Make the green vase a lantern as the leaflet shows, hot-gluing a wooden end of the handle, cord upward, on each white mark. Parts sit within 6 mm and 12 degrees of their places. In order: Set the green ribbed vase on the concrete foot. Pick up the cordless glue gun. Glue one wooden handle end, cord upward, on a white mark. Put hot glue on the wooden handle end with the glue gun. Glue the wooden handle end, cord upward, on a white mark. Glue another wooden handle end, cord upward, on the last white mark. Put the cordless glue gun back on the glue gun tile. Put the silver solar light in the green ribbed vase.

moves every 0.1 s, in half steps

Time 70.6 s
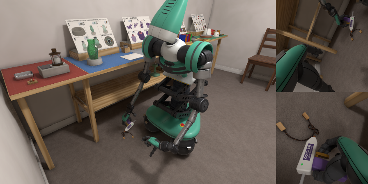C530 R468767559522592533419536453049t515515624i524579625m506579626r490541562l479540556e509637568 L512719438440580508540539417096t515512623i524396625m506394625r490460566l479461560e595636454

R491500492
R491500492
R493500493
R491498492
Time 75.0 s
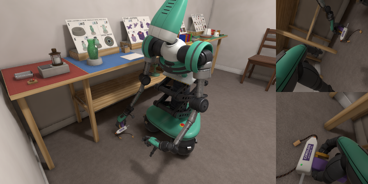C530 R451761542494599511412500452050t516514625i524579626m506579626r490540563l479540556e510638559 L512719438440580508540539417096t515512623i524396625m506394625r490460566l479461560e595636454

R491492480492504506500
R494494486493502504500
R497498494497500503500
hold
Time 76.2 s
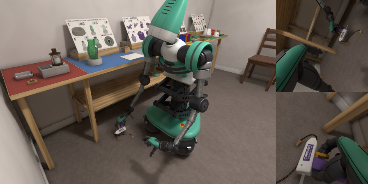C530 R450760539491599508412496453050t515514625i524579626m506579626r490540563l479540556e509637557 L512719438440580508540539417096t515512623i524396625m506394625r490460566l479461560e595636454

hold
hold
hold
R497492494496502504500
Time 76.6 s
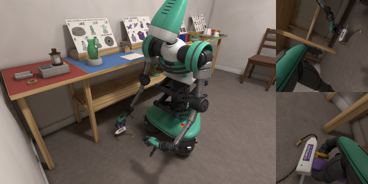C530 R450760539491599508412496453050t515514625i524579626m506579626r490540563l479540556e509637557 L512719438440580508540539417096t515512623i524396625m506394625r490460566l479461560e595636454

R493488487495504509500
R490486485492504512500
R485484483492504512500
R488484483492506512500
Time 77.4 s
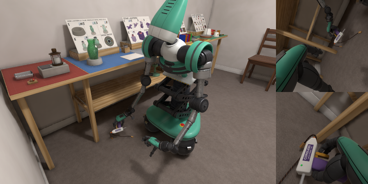C530 R444754533474597499412476460050t515514625i524579626m506579626r490540563l479540556e512638555 L512719438440580508540539417096t515512623i524396625m506394625r490460566l479461560e595636454

R488480489492502512500
R488480489493502513500
R486480489492502514500
R486480489492502514500
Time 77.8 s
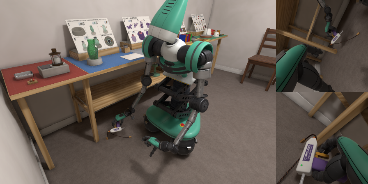C530 R442750531465594494414466463050t515514625i524579626m506579626r490540563l479540556e513638554 L512719438440580508540539417096t515512623i524396625m506394625r490460566l479461560e595636454

R488482492492500512500
R494488495496500507500
hold
hold
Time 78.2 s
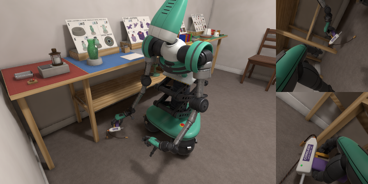C530 R440748530461592492415461464050t515514625i524579626m506579626r490540563l479540556e512638554 L512719438440580508540539417096t515512623i524396625m506394625r490460566l479461560e595636454

hold
hold
hold
hold
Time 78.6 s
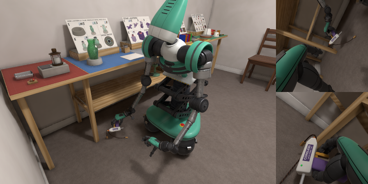C530 R440748530461592492415461464050t515514625i524579626m506579626r490540563l479540556e512638554 L512719438440580508540539417096t515512623i524396625m506394625r490460566l479461560e595636454

R499498499
R494490497496500504500
R490482496495502509500
R489478498492504512500
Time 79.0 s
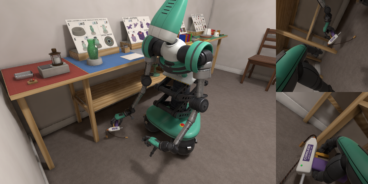C530 R439746529458590490416457466050t515513625i524579626m506579626r490540563l479540556e513638554 L512719438440580508540539417096t515512623i524396625m506394625r490460566l479461560e595636454

R487478496492504512500
R484478496492502512500
R484476496492502512500
R487476496490504513500
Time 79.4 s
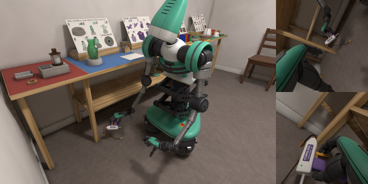C530 R435741528450586486420448470050t515513625i524579626m506579626r490540563l479540556e513638554 L512719438440580508540539417096t515512623i524396625m506394625r490460566l479461560e595636454

R489476498492504514500
R487476499493502513500
R489476500493502513500
R490474499493504513500
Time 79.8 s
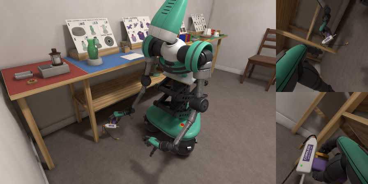C530 R433736528442580483424440475050t515513625i524579626m506579626r490540563l479540556e512638554 L512719438440580508540539417096t515512623i524396625m506394625r490460566l479461560e595636454

R490474499493504513500t501507499
R490476499493502513500
R492478500495502511500
R494486500496502507500
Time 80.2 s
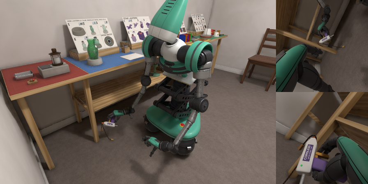C530 R431732528435574482429433479050t515513625i524579626m506579626r490540563l479540556e512638554 L512719438440580508540539417096t515512623i524396625m506394625r490460566l479461560e595636454

hold
hold
hold
hold
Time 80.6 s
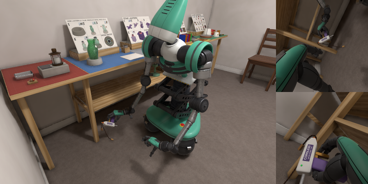C530 R430731528435574481429432479050t515513625i524579626m506579626r490540563l479540556e511638553 L512719438440580508540539417096t515512623i524396625m506394625r490460566l479461560e595636454

hold
R499498501
hold
hold
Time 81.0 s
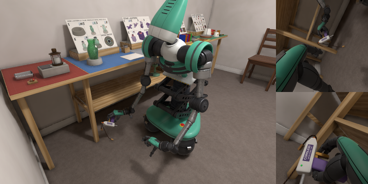C530 R430731528435574481429432479050t515513625i524579626m506579626r490540563l479540556e511638554 L512719438440580508540539417096t515512623i524396625m506394625r490460566l479461560e595636454

hold
hold
hold
hold
hold
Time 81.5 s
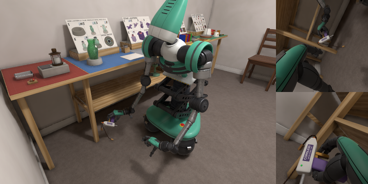C530 R430731528435574481429432479050t515513625i524579626m506579626r490540563l479540556e511638554 L512719438440580508540539417096t515512623i524396625m506394625r490460566l479461560e595636454

R500498500
Re496500510
hold
Re495500517
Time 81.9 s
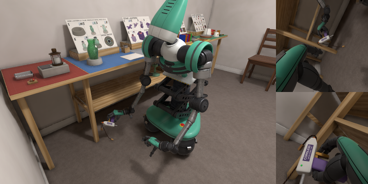C530 R430731528435573481429432479050t515513625i524579626m506579626r490540563l479540556e511638555 L512719438440580508540539417096t515512623i524396625m506394625r490460566l479461560e594636454

hold
Re493500516
R499498501
Re492500514
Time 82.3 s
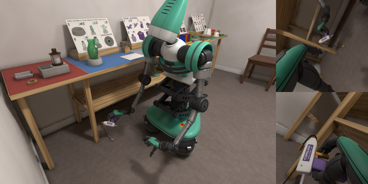C530 R430731528435574481429432480050t515513625i524579626m506579626r490540563l479540556e510637558 L512719438440580508540539417096t515512623i524396625m506394625r490460566l479461560e594636454

hold
Re491500516
R503496500501500501500
R509494503501498501500
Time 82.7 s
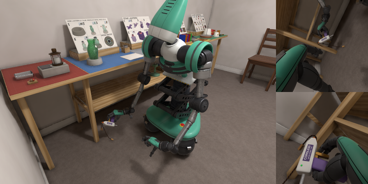C530 R431731528435574481430432479050t515513625i524579626m506579626r490540563l479540556e509637561 L512719438440580508540539417096t515512623i524396625m506394625r490460566l479461560e594636454

R513492501
R514492500499496501500
R517492499
R518492501499496501500
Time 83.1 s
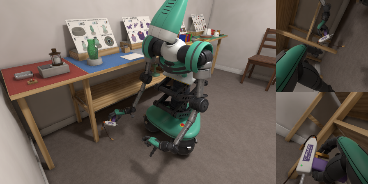C530 R434730528435573480430432478050t515513625i524579626m506579626r490540563l479540556e513638565 L512719438440580508540539417096t515512623i524396625m506394625r490460566l479461560e594636454

R521490501499496501500
R521488501500494500500e519498532
R524488501500494500500e522498535
R526488502499494501500
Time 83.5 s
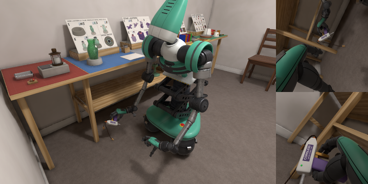C530 R438728528436573477431432475050t515513625i524579626m506579626r490540563l479540556e518637571 L512719438440580508540539417096t515512623i524396625m506394625r490460566l479461560e594636454

R527488501499494501500
R524484498499494501500
R522482494499492501500
R521482492500492500500
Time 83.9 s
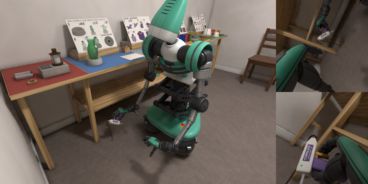C530 R443725527436573474433431472050t515513625i524579626m506579626r490540563l479540556e523637576 L512719438440580508540539417096t515512623i524396625m506394625r490460566l479461560e595636454

R519482488500492500500
R515480487499492501500
R514478485499492501500
R512478484500492500500
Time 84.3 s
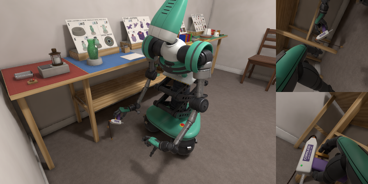C530 R447721524438572470435431468050t515513625i524579626m506579626r490540563l479540556e526635580 L512719438440580508540539417096t515512623i524396625m506394625r490460566l479461560e595636454

R511478483500492500500
R509480481499492501500
R509480481499492501500
R508482483500492500500
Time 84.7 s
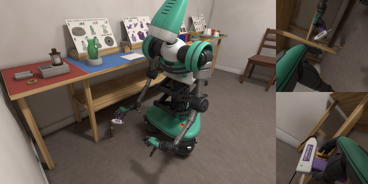C530 R449717520439572467437431465050t515513625i524579626m506579626r490540563l479540556e528634583 L512719438440580508540539417096t515512623i524396625m506394625r490460566l479461560e595636454

R508482486500492500500
R508482486500492500500
R507484487500494500500
R505486489499494501500
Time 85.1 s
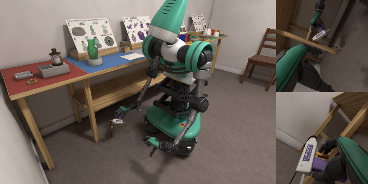C530 R450714517441573465438431461050t515513625i524579626m506579626r490540563l479540556e529633586 L512719438440580508540539417096t515512623i524396625m506394625r490460566l479461560e595636454

R504488490
R504490493500496500500
R504492493
R503492494500498500500
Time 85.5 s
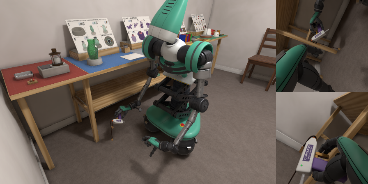C530 R451712515442572463440431460050t515513625i524579626m506579626r490540563l479540556e530633587 L512719438440580508540539417096t515512623i524396625m506394625r490460566l479461560e595636454

hold
hold
hold
hold
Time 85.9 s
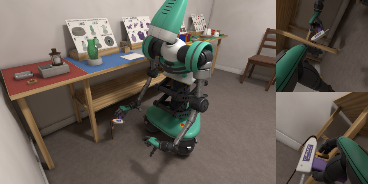C530 R451712515442572463440431460050t515513625i524579626m506579626r490540563l479540556e530633587 L512719438440580508540539417096t515512623i524396625m506394625r490460566l479461560e595636454

hold
hold
hold
hold
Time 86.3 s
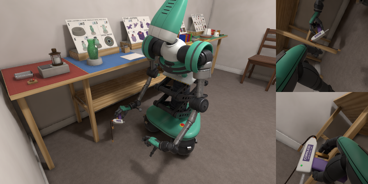C530 R451712515442572463440431460050t515513625i524579626m506579626r490540563l479540556e530633587 L512719438440580508540539417096t515512623i524396625m506394625r490460566l479461560e595636454

hold
hold
hold
hold
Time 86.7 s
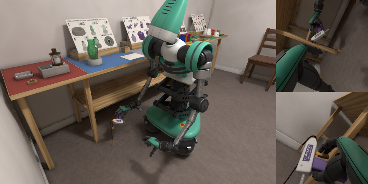C530 R451712515442572463440431460050t515513625i524579626m506579626r490540563l479540556e530633587 L512719438440580508540539417096t515512623i524396625m506394625r490460566l479461560e595636454

hold
hold
hold
hold
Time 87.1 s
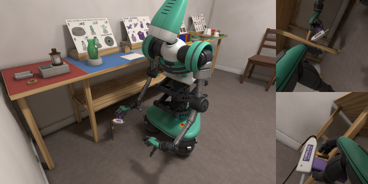C530 R451712515442572463440431460050t515513625i524579626m506579626r490540563l479540556e530633587 L512719438440580508540539417096t515512623i524396625m506394625r490460566l479461560e595636454

hold
hold
hold
hold
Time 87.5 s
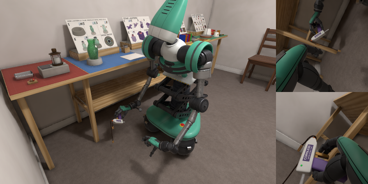C530 R451712515442572463440431460050t515513625i524579626m506579626r490540563l479540556e530633587 L512719438440580508540539417096t515512623i524396625m506394625r490460566l479461560e595636454

hold
B500504500
B499516500
B497531499
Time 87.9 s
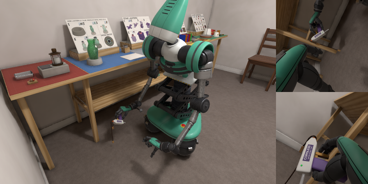C530 R453713512442573463439431460050t515513625i524579626m506579626r490540563l479540556e532633585 L514719435440580508540538417096t515512623i524396625m506394625r490460566l479461560e596636452

B496544499
B495553500
B495559500
B495560499
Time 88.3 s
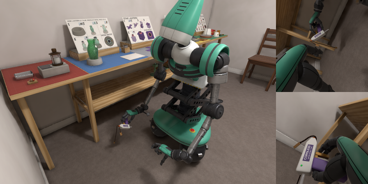C530 R469712496442572463440431460050t515513625i524579626m506579626r490540563l479540556e546633570 L530719419440580508540539417096t515512623i524396625m506394625r490460566l479461560e611636438

B496557499
B496549499
B497538499
B498524500
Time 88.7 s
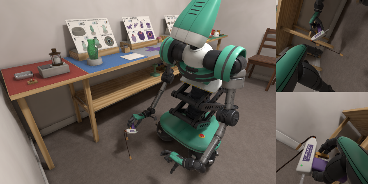C530 R482712483442572463440431460050t515513625i524579626m506579626r490540563l479540556e561633556 L543719406440579509540539417096t515512623i524396625m506394625r490460566l479461560e625636423

B499511500
hold
hold
hold
